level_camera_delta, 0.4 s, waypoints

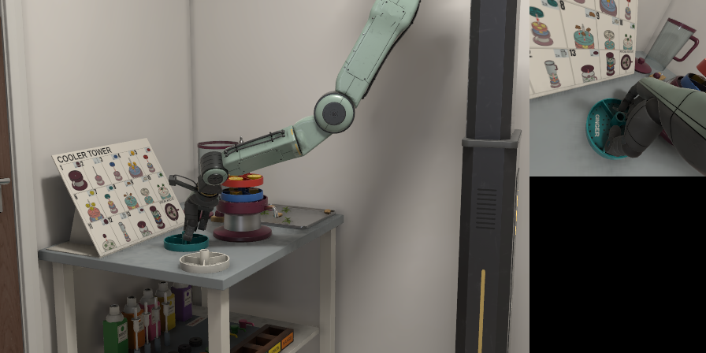R -223 527 2007, -25 97 -2, -10 0 99, 21, tips 22 28 128, 23 84 130, 8 52 90, -13 48 80. Camera 548, 0 17 98, 100 1 0

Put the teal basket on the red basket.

R502500500500500499496t500504500i501495500m500500501r500500499
